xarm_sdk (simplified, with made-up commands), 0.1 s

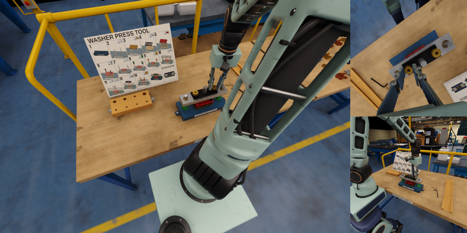R 367 -223 147, 0 0 -100, 31 95 0, 26. Base. Camera -15 111 626, 50 -18 -85, -34 -94 0
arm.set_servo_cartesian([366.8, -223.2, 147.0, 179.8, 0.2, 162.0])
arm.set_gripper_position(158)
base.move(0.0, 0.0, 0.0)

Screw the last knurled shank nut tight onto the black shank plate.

arm.set_servo_cartesian([368.3, -221.7, 148.1, 179.4, 0.2, 162.5])
arm.set_gripper_position(103)
base.move(0.0, 0.1, 0.0)
